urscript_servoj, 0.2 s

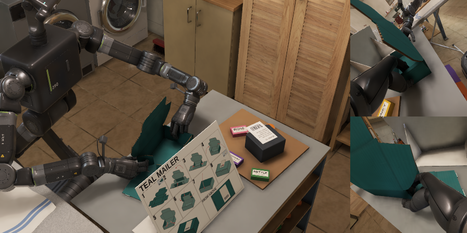R joints 37 48 -53 105 59 -25 66, 492 -81 898, 1 85 -53, 100 -2 0, 34, tips 15 23 124, 24 75 125, 6 69 125, -10 40 66, -21 39 60. L joints 60 26 -46 61 98 -81 -73, 553 122 899, 1 -21 -98, 4 98 -21, 7, tips 15 -36 123, 23 -59 125, 7 -58 124, -10 -43 55, -22 -42 51. Torso joints 304. Base. Camera 1258 -1155 2279, -37 66 -66, 88 48 -1
servoj([0.6374, 0.8377, -0.9294, 1.8399, 1.0280, -0.4413, 1.1434]) # right
rq_move(165) # right
set_thumb([0.015, 0.023, 0.124]) # right
set_index([0.024, 0.075, 0.125]) # right
set_middle([0.006, 0.069, 0.125]) # right
set_ring([-0.010, 0.040, 0.066]) # right
set_little([-0.021, 0.039, 0.060]) # right
servoj([1.0531, 0.4592, -0.8042, 1.0561, 1.7123, -1.4187, -1.2698]) # left
rq_move(236) # left
set_thumb([0.015, -0.036, 0.123]) # left
set_index([0.023, -0.059, 0.125]) # left
set_middle([0.007, -0.058, 0.124]) # left
set_ring([-0.010, -0.043, 0.055]) # left
set_little([-0.022, -0.042, 0.051]) # left
set_torso([0.304])
set_base([0.000, 0.000, 0.0000])

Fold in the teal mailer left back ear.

servoj([0.6457, 0.8309, -0.9367, 1.8351, 1.0383, -0.4433, 1.1331]) # right
rq_move(198) # right
set_thumb([0.015, 0.030, 0.124]) # right
set_middle([0.006, 0.063, 0.125]) # right
set_ring([-0.010, 0.040, 0.065]) # right
set_little([-0.021, 0.039, 0.059]) # right
servoj([1.0502, 0.4550, -0.8088, 1.0419, 1.7117, -1.4233, -1.2701]) # left
rq_move(255) # left
set_thumb([0.021, -0.063, 0.111]) # left
set_index([0.022, -0.047, 0.120]) # left
set_middle([0.006, -0.046, 0.118]) # left
set_ring([-0.011, -0.043, 0.055]) # left
set_little([-0.021, -0.042, 0.051]) # left
